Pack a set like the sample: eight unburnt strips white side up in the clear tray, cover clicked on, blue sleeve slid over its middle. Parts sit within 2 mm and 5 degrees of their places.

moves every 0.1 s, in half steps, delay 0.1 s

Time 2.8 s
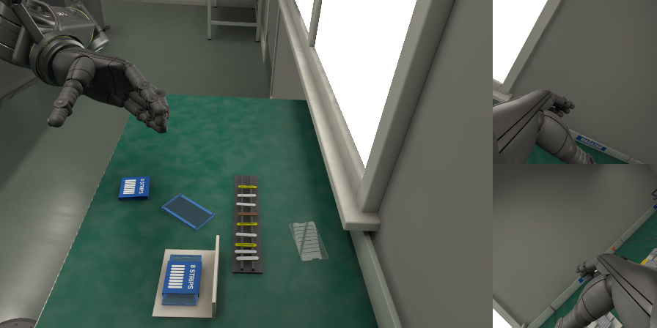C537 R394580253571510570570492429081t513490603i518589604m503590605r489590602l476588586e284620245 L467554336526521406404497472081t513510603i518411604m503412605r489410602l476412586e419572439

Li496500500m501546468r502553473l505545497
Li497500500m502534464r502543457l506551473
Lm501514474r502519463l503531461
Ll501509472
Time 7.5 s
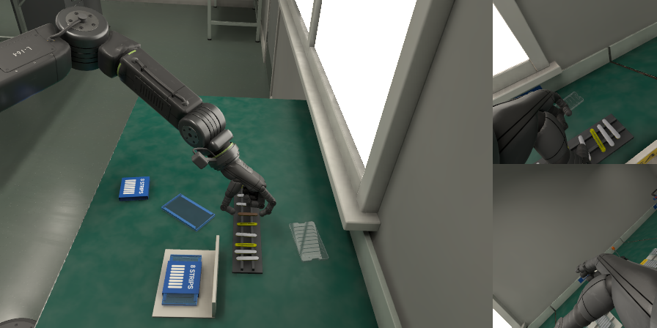C537 R394580253571510570570492429081t513490603i518589604m503590605r489590602l476588586e284620245 L507642387498594466400500505031t513490591i513431591m505464562r492467555l482468550e422573437

L501576508
L501556506
L498532504
hold
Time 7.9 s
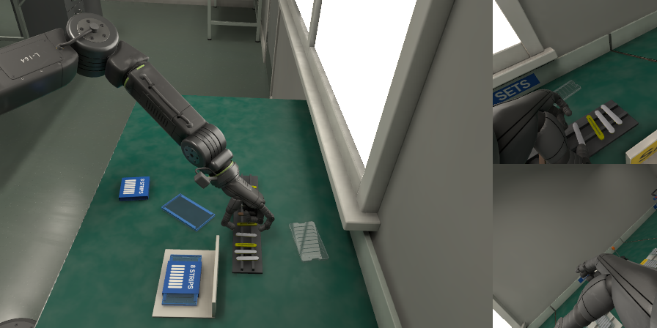C537 R394580253571510570570492429081t513490603i518589604m503590605r489590602l476588586e284620245 L507654388498594465400500505031t513490591i513431591m505464562r492467555l482468550e426575435

hold
hold
L498498500
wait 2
L498504500
L498508500
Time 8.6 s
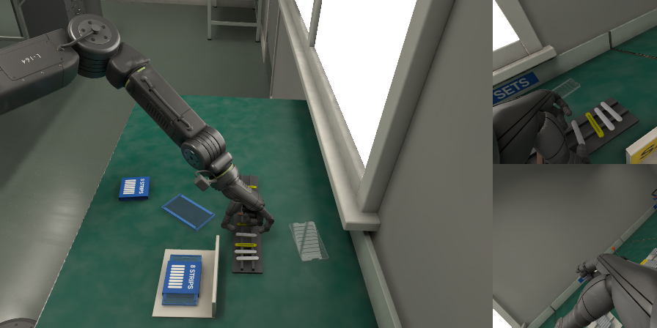C537 R394580253571510570570492429081t513490603i518589604m503590605r489590602l476588586e284620245 L507655388499594466400500505031t513490591i513431591m505464562r492467555l482468550e427575434

L498512500
L498512500
hold
hold
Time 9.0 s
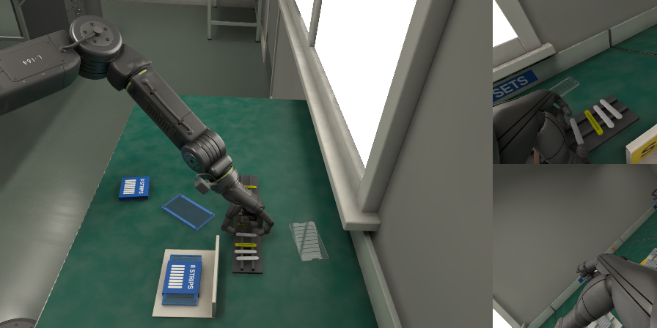C537 R394580253571510570570492429081t513490603i518589604m503590605r489590602l476588586e284620245 L507657388499594466400500505031t513490591i513431591m505464562r492467555l482468550e428576434

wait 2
Lt500496499i500505500
hold
Lt501495500i501505500
Lt500499500i500501500
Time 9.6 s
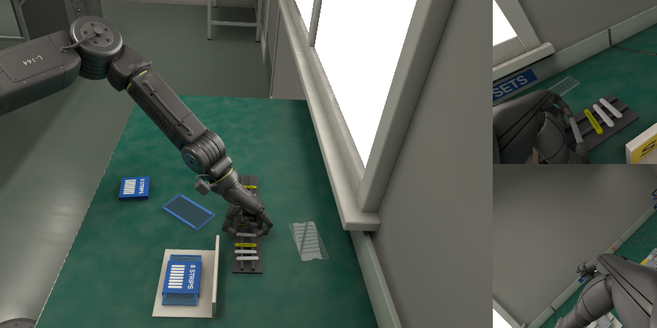C537 R394580253571510570570492429081t513490603i518589604m503590605r489590602l476588586e284620245 L507657388499594466400500505026t513488590i513434591m505464562r492467555l482468550e428576434

Lt500498500i500502500m500500498r500499498l501499499
Li500502499m500500497r500500498l501499498
L498496500t500497499r500500497
L498490500m500500498r500500498l500500498
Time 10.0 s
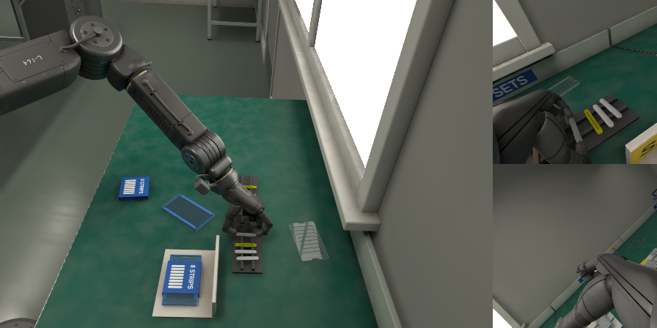C537 R394580253571510570570492429081t513490603i518589604m503590605r489590602l476588586e284620245 L507657388499594466400500505025t513487591i513435591m505464560r492466554l482467548e428576434

L514480497500496500500i500503500m500500498
L543472489500492500500r500499499
L575472482502486500500
L600482475500482500500
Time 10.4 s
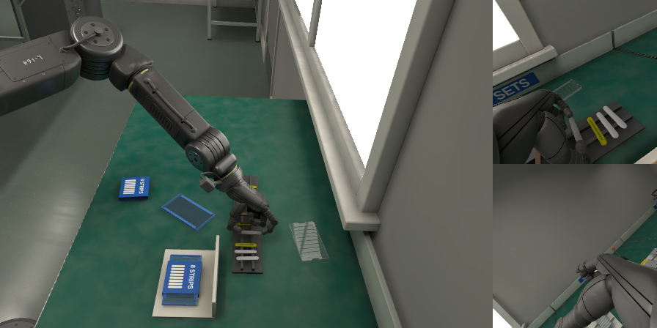C537 R394579253571510570570492429081t513490603i518589604m503590605r489590602l476588586e284620245 L511654387499594466400500502025t513486590i513434592m505464558r492466552l482467547e429576433

L612494472500480500500
L618502472500478498500
L612510472502480498500
L602518475502482498500
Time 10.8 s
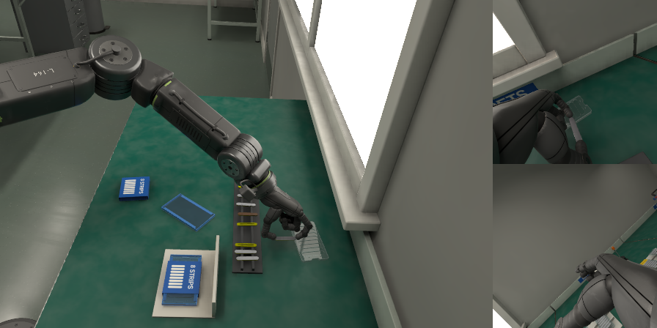C537 R394580253571510570570492429081t513490603i518589604m503590605r489590602l476588586e284620245 L529654383502594466400499491025t513486590i513434592m505464558r492465551l482467547e440581423

L576520480502486498500
L545518489
L520512498
L504506502500498498500
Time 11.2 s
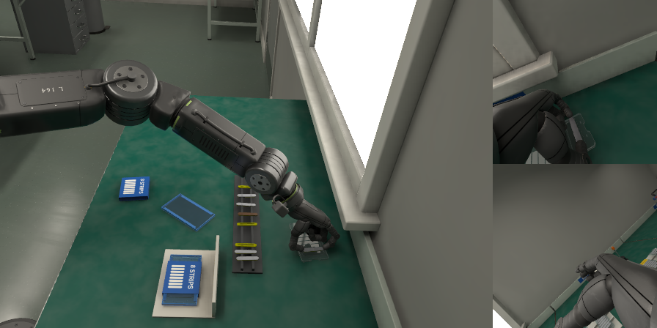C537 R394580252571510570570492429081t513490603i518589604m503590605r489590602l476588586e284620245 L542657379505594467401499484025t513486590i513434592m505464558r492465551l482467547e449587410

hold
L498498500
hold
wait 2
L498498500
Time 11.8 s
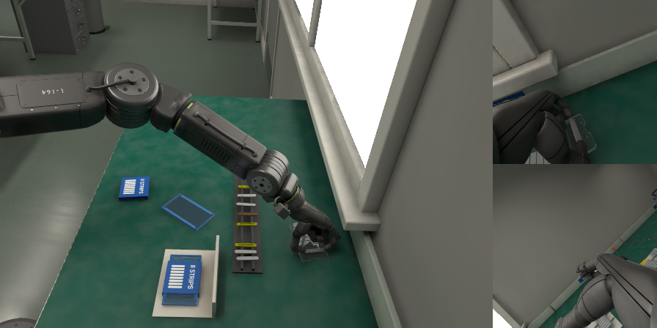C537 R394580253571510570570492429081t513490603i518589604m503590605r489590602l476588586e284620245 L542658380505594466401500484025t513486590i513434592m505464558r492465551l482467547e450588409

L498500498500500498500
L498504498
L496504498
hold
L496500500t499499500i500503499
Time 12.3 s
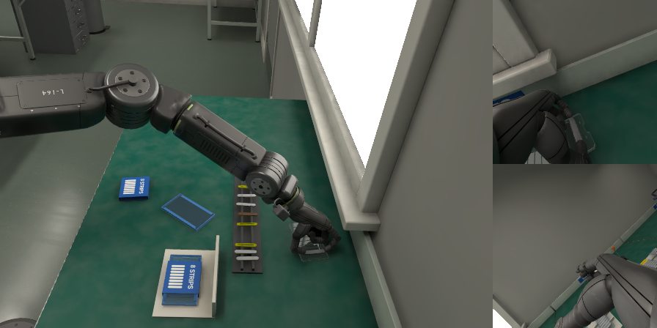C537 R394580253571510570570492429081t513490603i518589604m503590605r489590602l476588586e284620245 L542658379506594466401500484025t513486590i513434592m505464558r492465551l482467547e450588409

Lt500499500i500501500
Lt500501500i500499500
Lt499501500i500498500
Lt500502500i500497500
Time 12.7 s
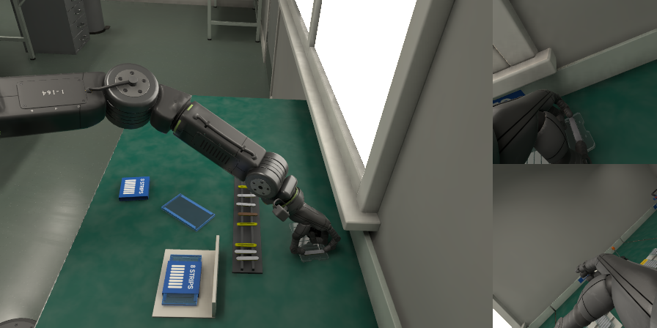C537 R394580253571510570570492429081t513490603i518589604m503590605r489590602l476588586e284620245 L542659379506594466401500484025t513487590i513434592m505464558r492465551l482467547e450588409

Lt500503501m500500502r500500502l500500501
Lt500503500m500500503
Lm500500503l500501502
L496496500500502500500m500500503r500500502l500500501
L494486499l500500501
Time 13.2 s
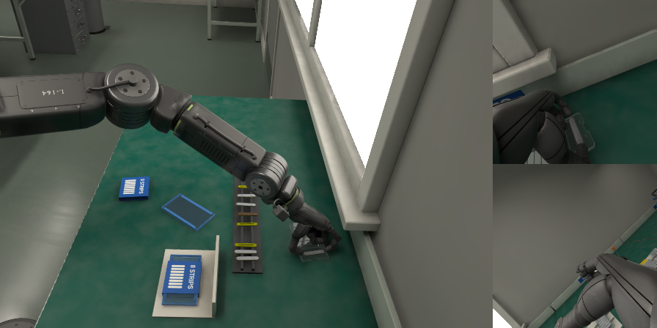C537 R394580253571510570570492429081t513490603i518589604m503590605r489590602l476588586e284620245 L542659379506594466401500484030t513490591i513431592m505464560r492465553l482467548e450588409

L486476499l500500501
L449466497500506500500r500501501
L411462493500510500500l501500501
L377466493500514500500e432460596
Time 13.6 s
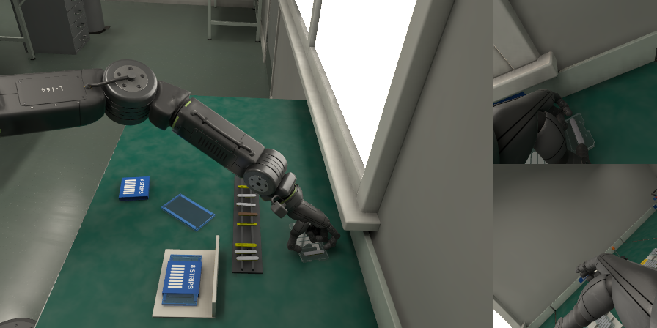C537 R394580253571510570570492429081t513490603i518589604m503590605r489590602l476588586e284620245 L540656379505594466401500485030t513490591i513431592m505464562r492466555l482467549e448586412

L362476490500516500500e423464591
L358492489500516500500e424470578
L366506488498516502500e434478561
L401514492498512502500
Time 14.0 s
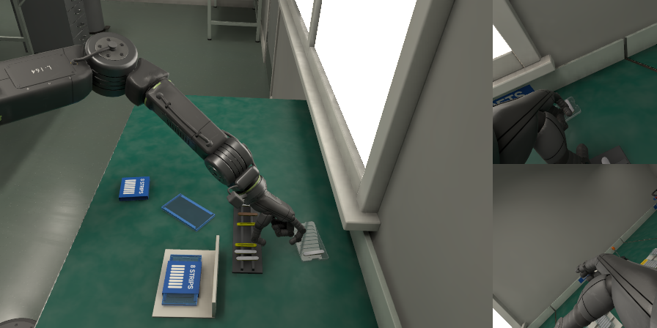C537 R394579253571510570570492429081t513490603i518589604m503590605r489590602l476588586e284620245 L520652378504594467400501493030t513490591i513431592m505464562r492466556l483467550e436580427

L439514494
L472512497
hold
hold
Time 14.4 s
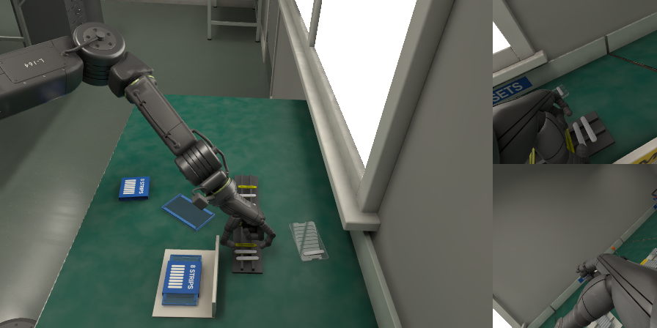C537 R394580253571510570570492429081t513490603i518589604m503590605r489590602l476588586e284620245 L507654377502594466400501498030t513490591i513431592m505464562r492466556l483467550e430578432

L498500500
hold
hold
hold
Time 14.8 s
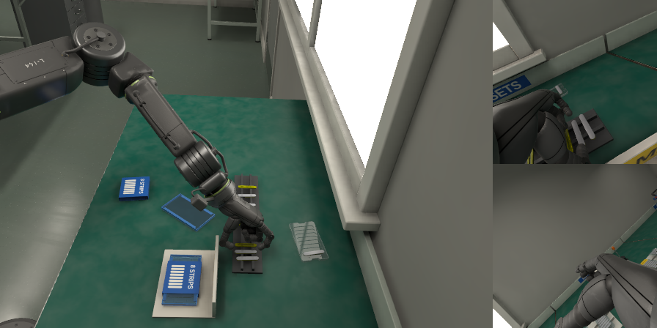C537 R394580253571510570570492429081t513490603i518589604m503590605r489590602l476588586e284620245 L507655377501594466400500498030t513490591i513431592m505464562r492466556l483467550e430578432

L496502500
L496508500
L496512500
L498512500
hold
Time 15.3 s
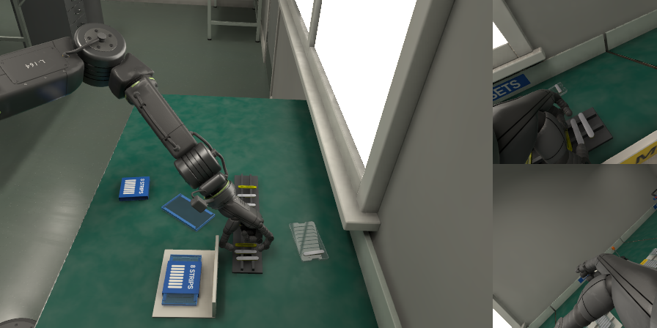C537 R394580253571510570570492429081t513490603i518589604m503590605r489590602l476588586e284620245 L507656377501594466400500498030t513490591i513431592m505464562r492466556l483467550e431579432

hold
hold
hold
Lt501495500i500504500
hold
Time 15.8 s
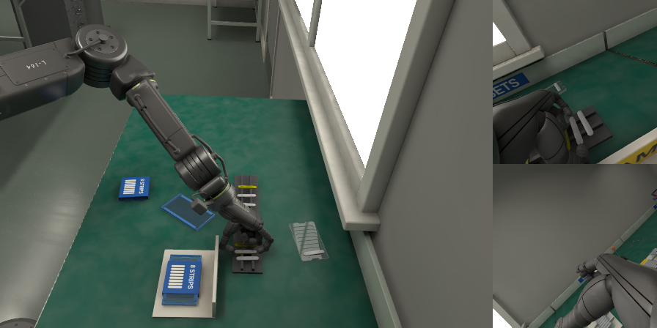C537 R394580253571510570570492429081t513490603i518589604m503590605r489590602l476588586e284620245 L507657377501594466400500498030t513490591i513431592m505464562r492466556l483467550e431579432

Li501505500
Lt500499500i500501499
Li500502499m500500498r500500499l500500499
Lr500500498l500500498
L498494500t500498499i501503499m500500497r500500497
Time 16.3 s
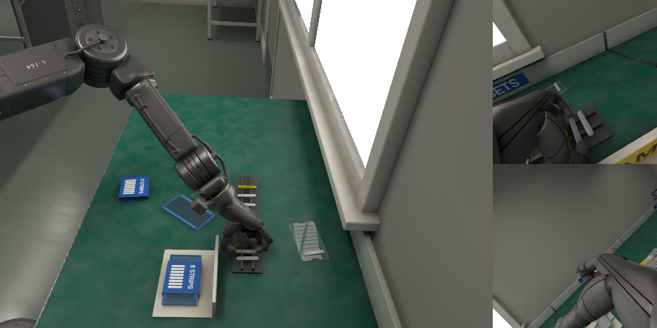C537 R394580253571510570570492429081t513490603i518589604m503590605r489590602l476588586e284620245 L507657377501594466400500498025t513487591i513435591m505464562r492466555l482467550e431579432

L498486500l500500498
L523476506500496500500i500503500m500500498
L562472512500492500500m500500498r500499498l500499499
L602476517500486500500l500499499
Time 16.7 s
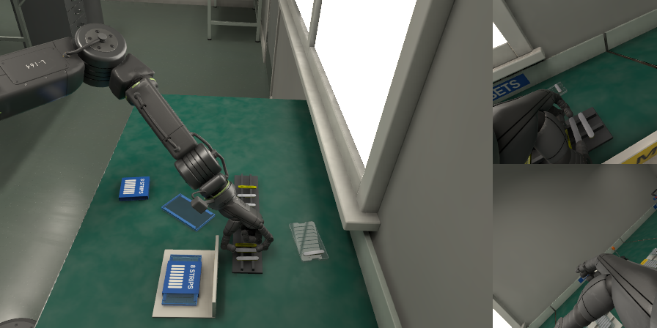C537 R394580253571510570570492429081t513490603i518589604m503590605r489590602l476588586e284620245 L507656377501594466400500497025t514487591i514435591m505464559r492467553l482467547e431579432

L627488519500484500500
L635500520500482498500
L635514520500482498500
L611520519502484498500
